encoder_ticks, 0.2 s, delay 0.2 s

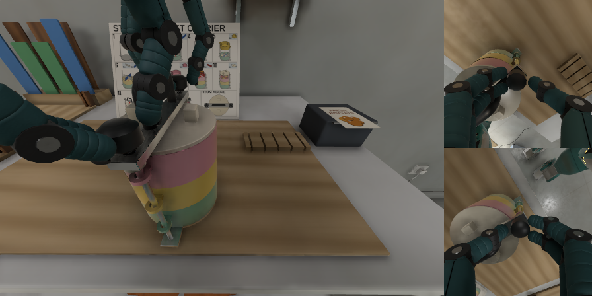R joints 105 25 -73 111 99 -88 -42, 285 68 190, 0 0 -100, -86 51 0, 25, tips 0 -21 145, 12 21 146, -12 20 147. L joints 96 45 -71 102 -84 91 29, 426 62 187, 0 0 -100, 67 -74 0, 26, tips 0 22 145, 12 -22 147, -12 -21 146. Torso joints 483. Base. Head 0 37. Camera 195 0 233, 80 0 -60, 0 -100 0
3244,2336,1222,3315,3170,1048,1573,25,0,-21,145,12,21,146,-12,20,147,3138,2560,1238,3207,1093,3088,2383,26,0,22,145,12,-22,147,-12,-21,146,483,0,0,2048,2047,2471

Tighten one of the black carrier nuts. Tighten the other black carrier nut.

3240,2335,1220,3315,3165,1048,1553,24,0,-19,145,12,18,147,-12,18,146,3138,2560,1238,3207,1093,3088,2383,25,0,20,145,12,-19,147,-12,-19,146,483,0,0,2048,2047,2471
